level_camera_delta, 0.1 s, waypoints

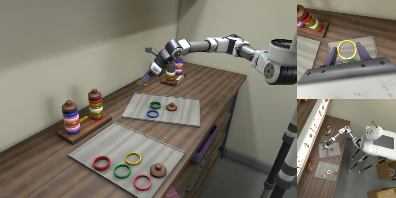R -17 435 1007, -63 77 8, 13 0 99, 59. Base. Camera 588, 1 47 88, 100 -3 0

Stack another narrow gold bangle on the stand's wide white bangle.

R514495527500498500496 B500500500
